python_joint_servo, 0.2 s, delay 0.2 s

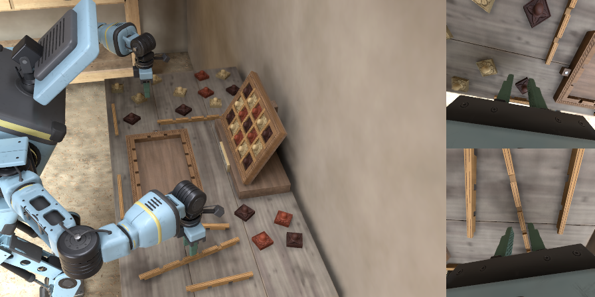R joints 121 65 -92 96 -90 89 16, 521 -407 62, 0 0 -100, 27 -96 0, 30. L joints 119 63 -82 111 -88 97 -133, 478 332 109, -1 1 -100, -1 -100 -1, 30. Torso joints 350. Base. Camera 385 -1309 1238, 18 73 -66, 98 -22 3
right.servo_j([2.111, 1.126, -1.598, 1.672, -1.576, 1.546, 0.272])
right.gripper.move(0.030)
left.servo_j([2.084, 1.104, -1.424, 1.929, -1.539, 1.696, -2.329])
left.gripper.move(0.030)
torso.move(0.350)
base.move(0.000, 0.000, 0.000)

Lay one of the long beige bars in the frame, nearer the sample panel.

right.servo_j([2.088, 1.125, -1.606, 1.671, -1.586, 1.521, 0.272])
left.servo_j([2.051, 0.849, -1.456, 1.611, -1.612, 1.652, -2.407])
torso.move(0.354)
